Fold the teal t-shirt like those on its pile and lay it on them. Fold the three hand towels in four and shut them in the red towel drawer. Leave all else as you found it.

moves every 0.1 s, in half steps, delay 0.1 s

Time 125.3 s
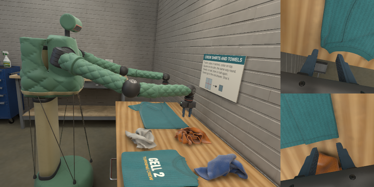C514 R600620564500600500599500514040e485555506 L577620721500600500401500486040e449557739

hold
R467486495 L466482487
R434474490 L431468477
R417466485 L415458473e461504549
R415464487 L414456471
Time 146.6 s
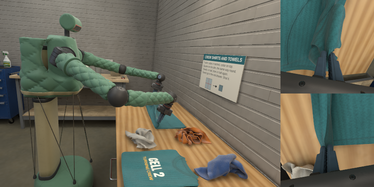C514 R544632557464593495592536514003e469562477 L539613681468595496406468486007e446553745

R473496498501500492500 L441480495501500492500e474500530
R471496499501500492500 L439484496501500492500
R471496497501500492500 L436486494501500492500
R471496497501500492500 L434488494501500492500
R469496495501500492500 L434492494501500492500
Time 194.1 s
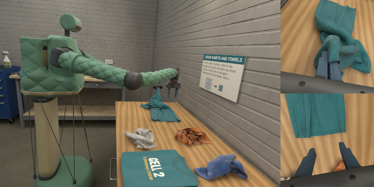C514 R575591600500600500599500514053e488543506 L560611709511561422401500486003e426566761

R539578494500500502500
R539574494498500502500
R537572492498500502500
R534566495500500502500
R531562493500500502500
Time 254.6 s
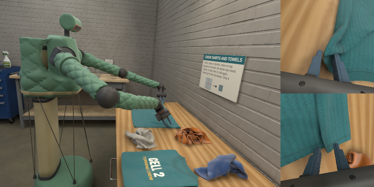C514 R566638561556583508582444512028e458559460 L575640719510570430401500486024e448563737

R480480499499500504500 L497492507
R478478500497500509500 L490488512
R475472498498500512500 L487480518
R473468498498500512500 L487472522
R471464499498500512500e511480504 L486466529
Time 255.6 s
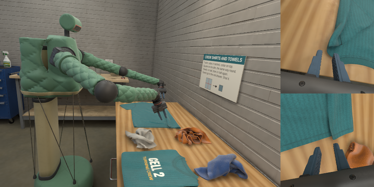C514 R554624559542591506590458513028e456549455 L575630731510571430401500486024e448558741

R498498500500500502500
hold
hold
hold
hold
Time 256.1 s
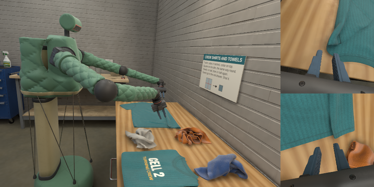C514 R553623559540591506590459513028e456549455 L574629732510570430401500486024e448556741

R496494501 L490494500
R496494503 L490494500
hold
R498496500
hold
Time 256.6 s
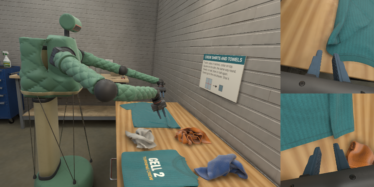C514 R553623559541591506590459513028e456549455 L574629732510570430401500486024e448556742

hold
R486494500500500502505 L479490493504500501505
R474492502499500506500 L462486488508500501500
R466490503499500506500 L451482488510500500497
R462488504499500508500 L447478484510500500500
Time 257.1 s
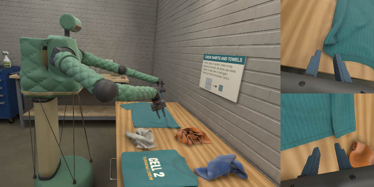C514 R551622559539592506591461513033e456548454 L570628731510573432401500486029e442555750

R456490501498500511500 L436476478514500502500
R451488500498500512500 L427474473516500501503e452474554
R447488500498500514500 L422472470516500501500e454466552
R447488500498500512505 L423472472515500504500
R446490503498500512500 L423474474515500504500
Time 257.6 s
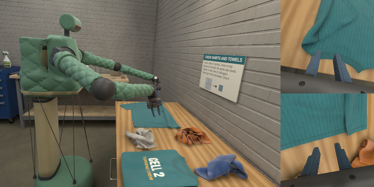C514 R539620559530595505594470514033e454546452 L554623725509581442401501486029e425547769

R448488502498500512504 L423474474515500504504
R448488502498500514500 L423474472517500503500e466468528
R445488501498500514500 L421472472517500503500e470466525
R447488500498500512500 L423472472515502504500e473472521
R447488500498500512504 L423472472515502504503e475476518
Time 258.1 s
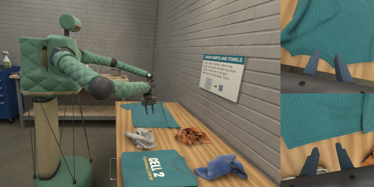C514 R526617560519598503597481514037e452545450 L534616718508589454401501485033e411537780

R448486502498500514500 L425472472517500503500e476476516
R447486500498500514506 L423474474517500503500e480478513
R448486502498500512500 L423472472517500503500e483478511
R447488500498500512500 L423472472517500503503e482480511
R447488500498500512500 L425470472517500503500e485484508
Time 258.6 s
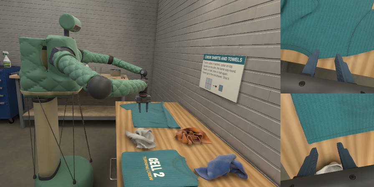C514 R512614561507600501599492514043e451544448 L515610711505595468401501485036e401530787

R459490498498500511500 L425472472515502504500e485484508
L423474474515502504500e489486506
R494496499500500502505 L423474474517500503503e491482506
R498498500 L423472472517500503500
L423470472517500503500
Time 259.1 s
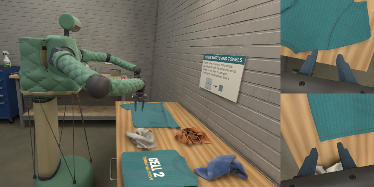C514 R504613561501600500599499515043e450543447 L495604705503598482401501485042e394524790

R498496500500500500497 L423470472517500503500
L425472472517500503504
L425472474515500504500
L440478479512500502500e508490497
L470488491e513490494
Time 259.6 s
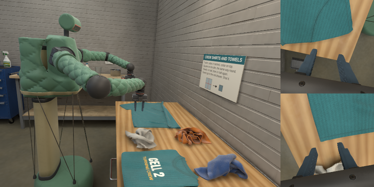C514 R504613561500600500599500514045e450543447 L475597697501600497401501485046e391521792

Le513498494
hold
hold
R498498498
L496496499
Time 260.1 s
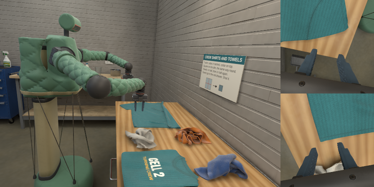C514 R505613561500600500599500514045e450543447 L472596696501600500401501485046e391520792

hold
hold
hold
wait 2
R498500500 L499500496
L501500496
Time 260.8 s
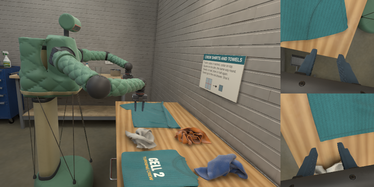C514 R505613561500600500599500514045e450543447 L472596696501600500401501485046e391520792

R500500498
R500498498
hold
R496498499 L496500499
R493512497 L485528484
R491530495500500500503 L475560468500500500503
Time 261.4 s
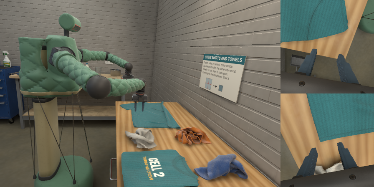C514 R505613561500600500599500514045e450543447 L472596696501600500401501485046e391520792

R489542494 L469578460
R489542492500500500495e501512504 L471576460500500500496e536532482
R489538494 L472568464e534530482
R489536494 L472566466500500500495e534530482
R489534496 L475564470
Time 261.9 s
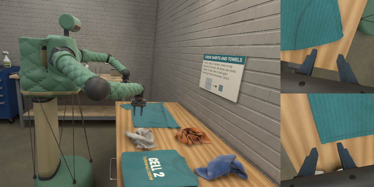C514 R503623559500600500599500514043e449546447 L465614687501600500401501485044e397528789

R491532495 L477558471
R491532495 L480554475
R493530495 L482550479
R493530497500500500503 L485546482500500500503
R493526497500500500497 L488542486
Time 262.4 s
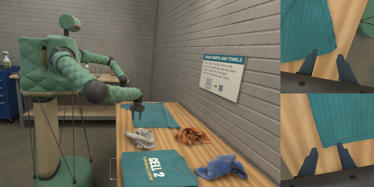C514 R501632558500600500599500514043e447550446 L460630680500600500401500485044e403536785

R496526499 L490538489500500500496
R498522498 L493532493
R496522501 L495528497
R498520500 L498524500e511506494
R498520500 L498522500
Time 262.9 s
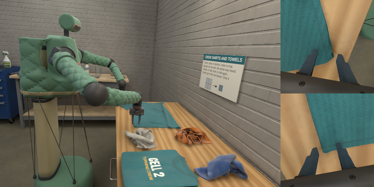C514 R500640557500600500599500515040e447553447 L458640677500600500401500485042e405542783

R500516500 L498518500
R498516500 L498516500
R498514500 L498512500
hold
hold
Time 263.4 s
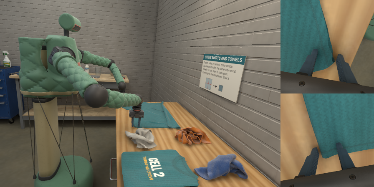C514 R500644557500600500599500514040e447555448 L458645677500600500401500485042e406543782

R498504500
hold
R496504501500500500487 L498504500500500500486
hold
hold
L496504501498502502497
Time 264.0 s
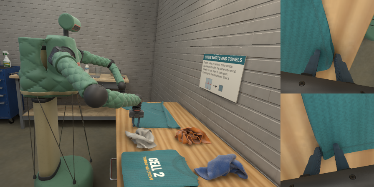C514 R500645558501600500599499514027e447555448 L459645677501600500401501485029e406543782

L496504501498502502490
L494504501500500502500
L494504501500500502509
hold
hold
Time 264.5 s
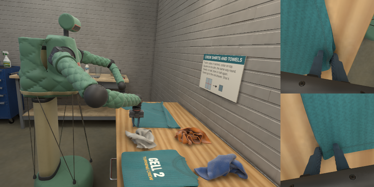C514 R500645558501600500599499514027e447555448 L459645677501600500401501486019e406543782

hold
R496504499500500502490 L498504500500500500490
R496504499500500502490 L498504500500500500490
R496504499498500502490 L498504500500498502490
R496504499498500502490 L498504500500498502490
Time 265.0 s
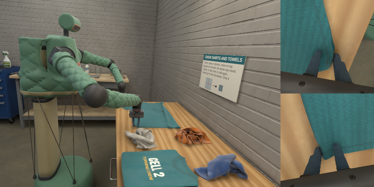C514 R500645558501600501599499514025e447555448 L458645677501600500401501486022e406543783

R496504501500500502494 L496504501
hold
R494504499500500502494 L494504501500502502494
R494504499498500502494 L496504501500502502494
hold
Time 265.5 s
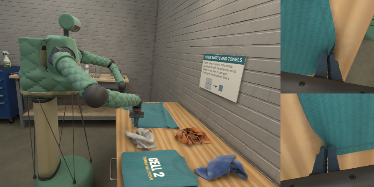C514 R500644557501600500599499514004e447555448 L459645677501600500401501486004e406543782

L496504501
hold
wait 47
R500496500 L502486500
R504488499 L508470501
R506482501 L514456500
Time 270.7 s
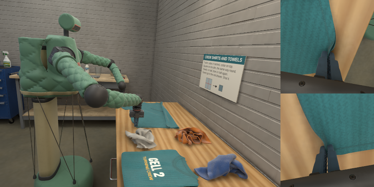C514 R501644557500600500599500514004e447555448 L459643677500600500401501486004e406543782

R506478501 L516454499
R508478501 L518454501
R508478501 L518456501
R511480502 L520456501e515476495
R511480502e514492510 L523456502
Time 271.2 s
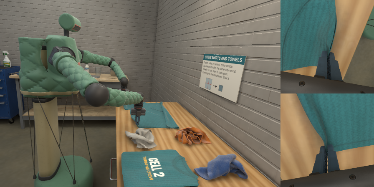C514 R503639558500600500599500514004e448553448 L464632677500600500401500486004e407538783

R511480502e513490508 L525454502
R508480501500498502500 L525456502499500504500
R510480500501498504500 L525456502
R512480502499500506500 L529454503499498504500
R511480502 L531456503499500504500
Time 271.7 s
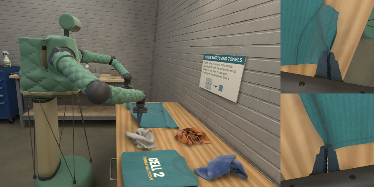C514 R506635558498600500599502515004e450551449 L471621678498600500401498486004e409532783

R511480502499500504500 L533458505499500506500
R512482502499500504500 L535458504
R514482502499500506500 L537460504501500504500
R516484501499500506500 L539464504499500508500
R516484501499500508500 L543462505499500508500e535484478
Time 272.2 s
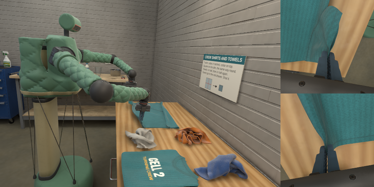C514 R510631558493600499599507515004e453549451 L481610679493600499401493486004e413528781

R517484503499500508500 L548464507499500508500e535486478
R519482503499500508500 L550464506499500508500e537488476
R521484503497500509500 L552466506498500511500e542490471
R523484502498500511500 L554466508497500509500
R521488503500500510500 L556470507499500508500
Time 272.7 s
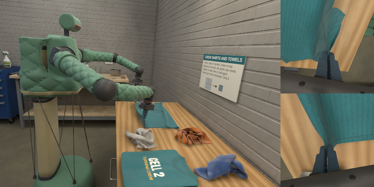C514 R516627559485599497598515515004e456548455 L494602681485599497402484486004e420523776

R523484502499500508500 L556472507499500508500
R521490503497500509500 L556480505499500508500
R521492503497500509500 L556488507500500510500
R521496503499500508500 L554496508500500510500e550502458
R523500502500500510500 L556502507499500508500
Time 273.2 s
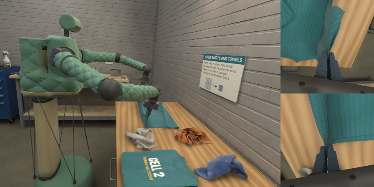C514 R522625560477597497596524514004e461549460 L510597682476597497404476486004e429522770

R521502503498500511500 L556508507499500508500
R521504505497500509500 L558516507499500508500
R523506504497500509500 L558522507497500509500
R523508502499500508500 L554526508497500509500
R521510505499500508500 L554530508499500508500e551524441
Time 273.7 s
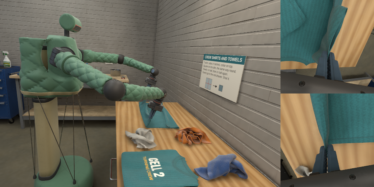C514 R529627561468595495594532514004e466550466 L525601684468594495406467486004e439525760

R519510503497500509500 L552530508499500508500e553522437
R517510503497500509500 L548530507499500508500
R516510501499500508500 L543530505499500508500
R514512502499500508500 L539532504499500506500
R515512504499500508500 L537532506499500506500
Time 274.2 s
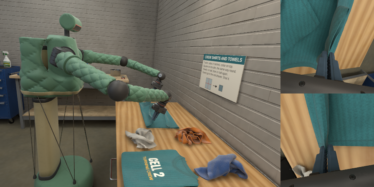C514 R534631561460592494591540513004e470552473 L539610686460591494410459487004e449530748

R515514504497500507500 L535538506499500506500
R512514502499500506500 L533538505501500506500
R512514502499500506500 L531540503501500506500
R510514500499500506500 L529540503499500506500e542536418
R509514503499498506500 L525540504499500504500
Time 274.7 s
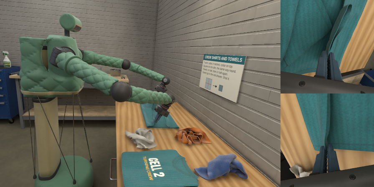C514 R538635561454589494588546513004e473554479 L548621687454588493413453487004e457537735

R507512503499500506500 L521538505499500504500
R505510503497500509500 L519538503501500504500
R502508502497500509500 L516536501501500504500
R502506502497500509500 L514532502
R500506500499500508500 L511534502500500502500
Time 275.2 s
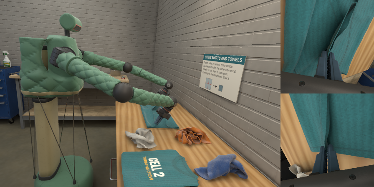C514 R540639562448585492584553512004e475557485 L555631687450586492415449487004e463544722

R500504502499500508500 L509530503500502502500
R498504502497500509500 L506528501500502502500
R498500502499500506500 L500516502
L496506501500500500500
hold
